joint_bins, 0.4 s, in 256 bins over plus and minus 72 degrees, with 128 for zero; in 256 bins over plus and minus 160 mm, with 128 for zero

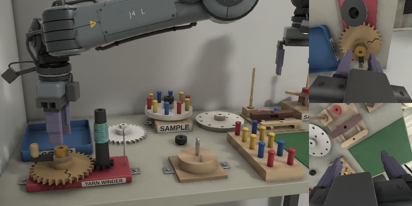R joints 7 -5 -37 85 -4 -94 41, 390 28 184, 0 0 -100, 0 -100 0, 94. L joints -8 -5 94 87 -48 -79 -131, 15 582 106, 0 0 -100, -99 -11 0, 40. Torso joints 707. Base. Camera -595 263 388, 94 17 -31, 18 -98 0

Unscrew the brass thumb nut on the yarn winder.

128 128 128 128 128 128 128 255 119 131 115 118 132 140 123 109 128 128 128 128
